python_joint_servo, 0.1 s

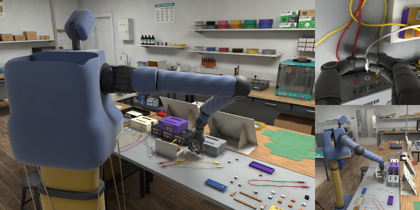R joints 74 82 -109 108 -42 -7 55, 569 -570 30, 20 18 -96, 55 79 26, 2, tips 0 -14 159, 15 7 161, -15 14 161. Torso joints 906. Base. Camera -1071 -642 890, 93 19 -30, 20 -98 -1
arm.servo_j([1.292, 1.438, -1.897, 1.889, -0.740, -0.126, 0.962])
arm.gripper.move(0.002)
arm.move_thumb(0.000, -0.014, 0.159)
arm.move_index(0.015, 0.007, 0.161)
arm.move_middle(-0.015, 0.014, 0.161)
torso.move(0.906)
base.move(0.000, 0.000, 0.000)

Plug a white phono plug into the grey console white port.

arm.gripper.move(0.000)
arm.move_thumb(0.000, -0.012, 0.157)
arm.move_index(0.015, 0.004, 0.160)
arm.move_middle(-0.015, 0.012, 0.160)
